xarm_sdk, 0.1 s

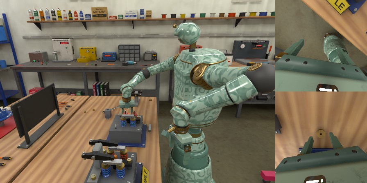R 478 -115 41, -1 1 -100, -99 -16 1, 54. L 223 431 136, 0 0 -100, 30 -95 1, 110. Base. Camera 408 1039 661, -1 -94 -35, -100 2 -1
right.set_servo_cartesian([478.2, -115.3, 40.7, 179.6, 0.4, -80.7])
right.set_gripper_position(420)
left.set_servo_cartesian([222.8, 430.6, 136.1, 179.7, 0.0, 17.3])
left.set_gripper_position(850)
base.move(0.0, 0.0, 0.0)

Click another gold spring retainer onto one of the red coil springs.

right.set_servo_cartesian([478.5, -115.3, 34.3, 179.9, 0.8, -80.7])
right.set_gripper_position(366)
left.set_servo_cartesian([222.8, 430.5, 136.1, 179.7, -0.1, 17.3])
